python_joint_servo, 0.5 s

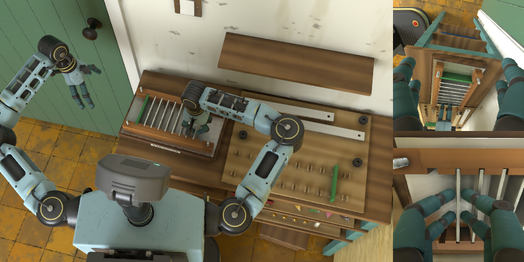R joints 99 38 -101 107 95 -84 -9, 445 -114 61, 0 -1 -100, 23 97 -1, 6, tips 19 -11 130, 19 11 131, -19 10 131, -19 -12 131. L joints 103 54 -88 87 -71 95 35, 512 246 185, -1 -24 -97, 100 -1 0, 112, tips 19 66 131, 19 -66 131, -19 -66 131, -19 66 131. Torso joints 577. Base. Camera -209 -183 1409, 43 5 -90, 5 -100 -3
right.servo_j([1.726, 0.658, -1.756, 1.864, 1.650, -1.460, -0.150])
right.gripper.move(0.006)
right.move_thumb(0.019, -0.011, 0.130)
right.move_index(0.019, 0.011, 0.131)
right.move_middle(-0.019, 0.010, 0.131)
right.move_ring(-0.019, -0.012, 0.131)
left.servo_j([1.804, 0.939, -1.538, 1.516, -1.239, 1.661, 0.612])
left.gripper.move(0.112)
left.move_thumb(0.019, 0.066, 0.131)
left.move_index(0.019, -0.066, 0.131)
left.move_middle(-0.019, -0.066, 0.131)
left.move_ring(-0.019, 0.066, 0.131)
torso.move(0.577)
base.move(0.000, 0.000, 0.000)

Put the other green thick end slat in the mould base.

right.servo_j([1.817, 0.777, -1.719, 1.947, 1.730, -1.539, -0.186])
right.gripper.move(0.018)
right.move_thumb(0.019, -0.017, 0.131)
right.move_index(0.019, 0.017, 0.131)
right.move_middle(-0.019, 0.017, 0.131)
right.move_ring(-0.019, -0.017, 0.131)
left.servo_j([1.804, 0.939, -1.538, 1.517, -1.240, 1.661, 0.613])
